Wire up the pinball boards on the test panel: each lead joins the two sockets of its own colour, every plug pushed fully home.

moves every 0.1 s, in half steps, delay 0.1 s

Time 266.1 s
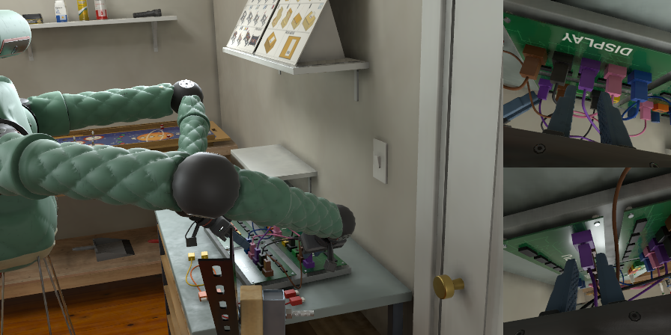C517 R533674612474568568406498466022e476579486 L488667621565572524465501594026e437578722

R509454476494500498500 L484420496481488523500
R507446481489502496500 L487416500478486526500
R503444486485502495500 L488414498479484529500
R499440491481500493500 L486416503482484527500
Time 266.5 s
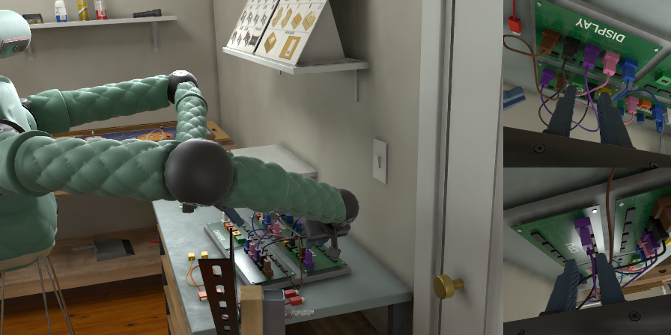C517 R535663607477574563406498467022e473569483 L484647620546587517454507589026e432569730

R499438491477500492500 L483424513480486525500
R500438494477500492500e506460524 L478440539482488519500
R499438496477500492500e503464520 L472454566484490515500
R500436494476500491500e505466523 L467466586483492513500
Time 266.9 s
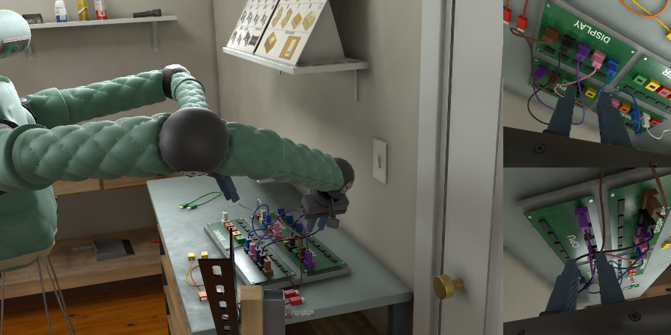C517 R536650605481585550405498467022e472556484 L480634628531595509445510583026e424566742

R497434497477502492500e505474521 L462476599483492513500
R491438501481502493500e505476521 L459486602483492511500
R485444505487500495500 L461492596485494512500
R476452515492500497500 L462496599485494512500
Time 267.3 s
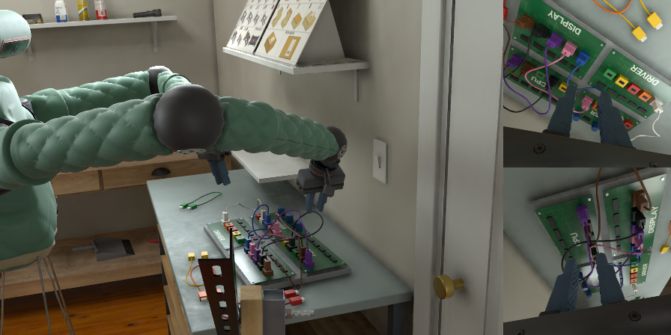C517 R534637605486592538405499468022e470548485 L472630649522598498439516578026e404570764

R468460525496502499503 L462500599485492512500
R458468534502502501500 L462500601485492512500e403526569
R449476541506502502505 L461498603484492514500e401518562
R444484544506500502500 L461498603484492514500
